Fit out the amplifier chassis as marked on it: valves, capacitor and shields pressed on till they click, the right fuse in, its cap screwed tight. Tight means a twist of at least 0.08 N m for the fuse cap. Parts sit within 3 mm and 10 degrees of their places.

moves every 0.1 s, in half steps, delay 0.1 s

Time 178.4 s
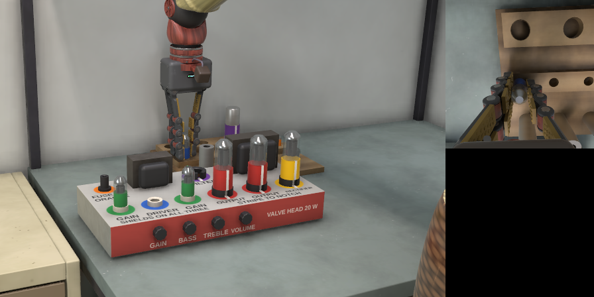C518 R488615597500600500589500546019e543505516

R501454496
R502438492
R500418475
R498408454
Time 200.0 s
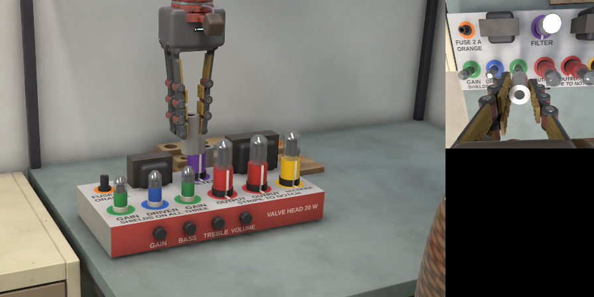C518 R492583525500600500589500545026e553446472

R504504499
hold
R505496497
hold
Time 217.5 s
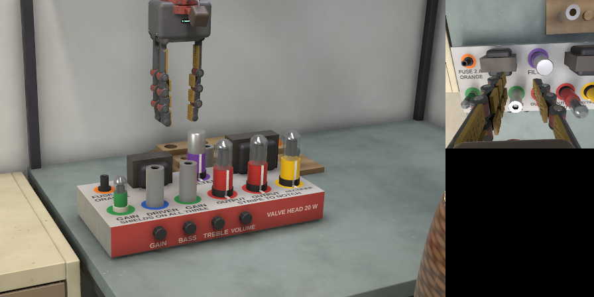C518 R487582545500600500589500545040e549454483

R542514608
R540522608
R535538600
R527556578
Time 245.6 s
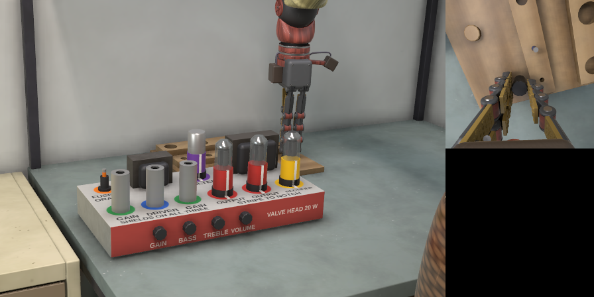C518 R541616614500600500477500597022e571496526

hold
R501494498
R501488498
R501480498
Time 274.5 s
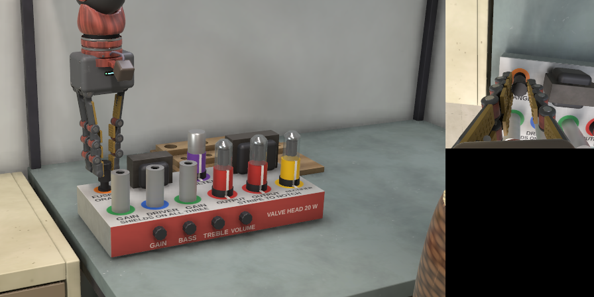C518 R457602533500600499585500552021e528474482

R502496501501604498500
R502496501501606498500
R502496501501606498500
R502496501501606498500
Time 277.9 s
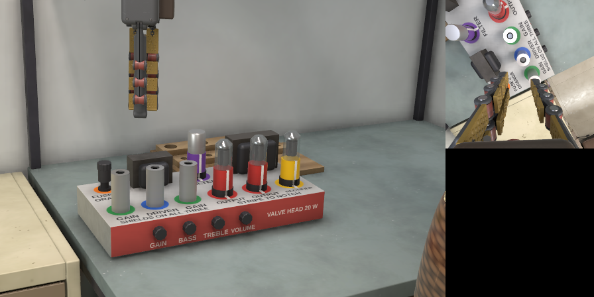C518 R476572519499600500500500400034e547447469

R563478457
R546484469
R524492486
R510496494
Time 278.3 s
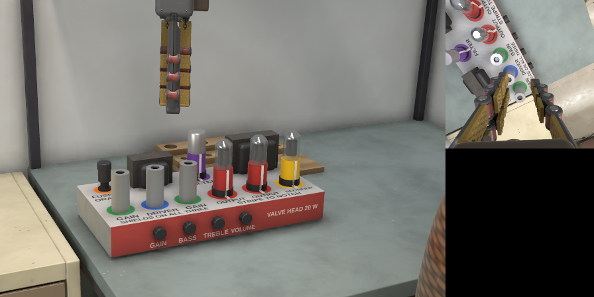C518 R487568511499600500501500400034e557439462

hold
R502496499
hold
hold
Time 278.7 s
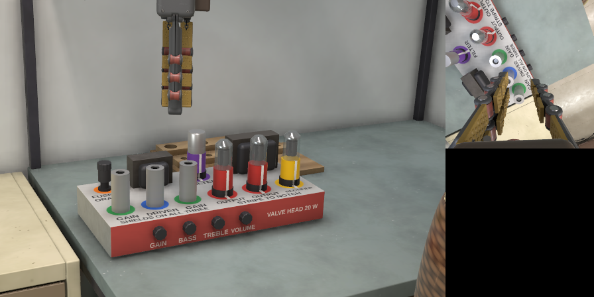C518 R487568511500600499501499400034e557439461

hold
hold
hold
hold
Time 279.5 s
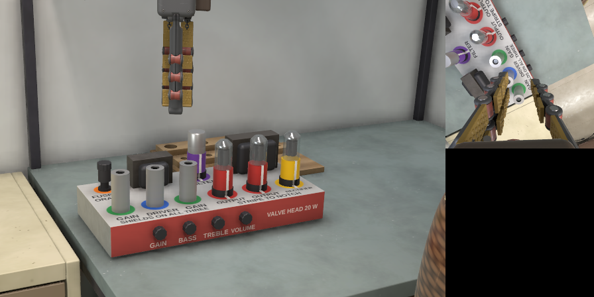C518 R487568511500600499501499400034e557439461

done
